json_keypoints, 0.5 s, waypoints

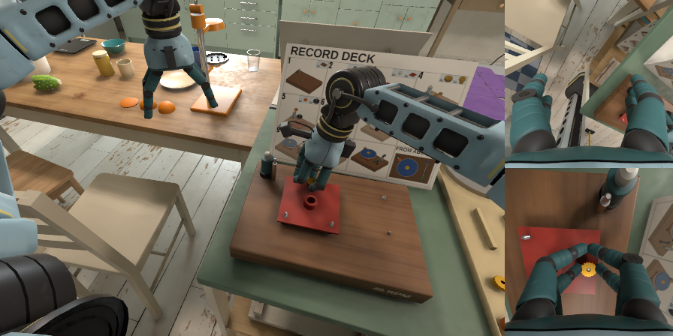R 504 99 82, -6 19 -98, 96 27 0, 0, tips 19 -8 127, 19 5 126, -19 17 131, -19 -18 131. L 468 380 214, -1 0 -100, 71 -70 -1, 112, tips 19 66 131, 19 -66 131, -19 -66 131, -19 66 131. Base. Camera 126 39 491, 62 31 -72, 45 -89 0
{"right": {"points": [510.8, 75.5, 199.8, 494.3, 95.8, 82.3, 513.5, 101.3, 82.2], "thumb": [18.6, -8.0, 127.4], "index": [18.6, 5.5, 126.1], "middle": [-18.6, 16.5, 130.8], "ring": [-18.6, -17.6, 131.0]}, "left": {"points": [468.9, 379.2, 334.2, 515.0, 333.4, 213.7, 421.4, 426.1, 214.7], "thumb": [18.6, 66.1, 131.0], "index": [18.6, -66.1, 131.0], "middle": [-18.6, -66.1, 131.0], "ring": [-18.6, 66.1, 131.0]}, "base": [0.0, 0.0, 0.000]}

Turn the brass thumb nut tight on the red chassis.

{"right": {"points": [502.7, 77.8, 200.5, 515.9, 100.6, 83.0, 528.3, 84.9, 83.1], "thumb": [18.6, -5.1, 126.6], "index": [18.6, 0.6, 124.1], "middle": [-18.6, -1.4, 123.1], "ring": [-18.6, 1.6, 123.2]}, "left": {"points": [468.9, 379.0, 334.3, 515.0, 333.3, 213.8, 421.4, 426.0, 214.8], "index": [18.6, -66.2, 131.0]}, "base": [0.0, -0.1, 0.000]}
